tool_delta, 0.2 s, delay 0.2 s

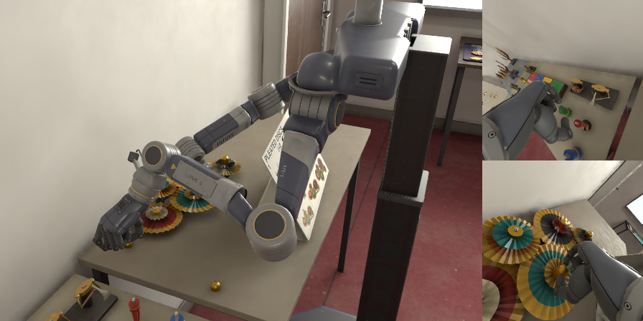R -146 870 1300, 0 100 0, 13 0 99, 13, tips 17 28 107, 17 66 107, 6 45 63, -10 42 56, -22 42 51. L -273 732 862, 1 100 0, 83 -1 56, 19, tips 16 -23 107, 17 -71 108, 6 -43 74, -10 -40 66, -21 -39 59. Base. Camera 1735, 0 50 86, 100 0 0

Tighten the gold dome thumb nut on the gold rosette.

R501503500501500407507t499495500i500503500m500500500r500500500l500500500 L501501500500500500500t500500500i500499500m500499499r500500500l501500499 B500500500
